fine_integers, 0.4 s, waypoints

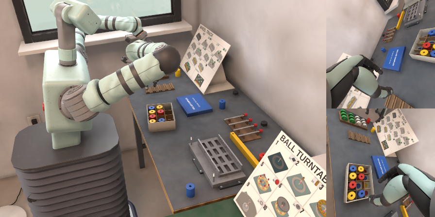R 374 52 1009, -12 -8 -99, 82 55 -15, 23, tips 13 15 105, 13 64 106, 6 37 62. L 456 336 1009, 0 0 -100, -82 58 0, 24, tips 13 -14 104, 12 -64 105, 6 -37 62. Base. Camera 111 -1150 1648, 21 82 -53, 96 -29 -6
37357,5177,100927,-14489,-27030,1987,2272,1290,1483,10458,1272,6367,10559,568,3662,6189,45567,33626,100896,14397,-27871,20,2420,1254,-1367,10448,1246,-6438,10545,555,-3656,6242,0,0,0

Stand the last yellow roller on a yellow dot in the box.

37655,5193,90373,-14412,-26910,2048,2249,1299,1512,10457,1276,6378,10559,569,3663,6201,45835,33617,90230,14351,-27771,-162,2409,1258,-1377,10449,1252,-6371,10542,556,-3658,6254,-3,2,3
